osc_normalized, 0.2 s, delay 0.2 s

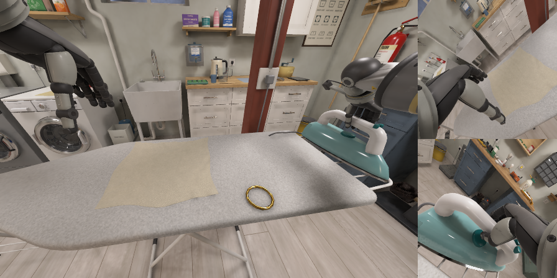R 724 -570 978, 0 -4 -100, 11 -99 4, 3, tips 12 32 103, 18 50 104, 3 45 104, -10 50 103, -23 58 92. L 583 135 1121, 0 0 -100, -100 0 0, 81, tips 13 10 103, 18 -89 104, 3 -90 105, -11 -90 102, -24 -88 86. Camera 356 -14 1200, 84 -12 -53, -14 -99 0

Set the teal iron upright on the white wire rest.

[0.001, 0.005, -0.008, 0.000, 0.000, 0.000, 1.00, 0.000, 0.000, 0.000, 0.000, 0.007, 0.004, 0.000, 0.000, 0.000, 0.002, -0.008, -0.004, 0.000, 0.000, 0.000, 0.000, 0.000, 0.000, 0.000, 0.000, 0.000, -1.00, 0.000, 0.000, 0.000, 0.000, 0.000, 0.000, 0.000, 0.000, 0.000, 0.000, 0.000, 0.000, 0.000, 0.000, 0.000]
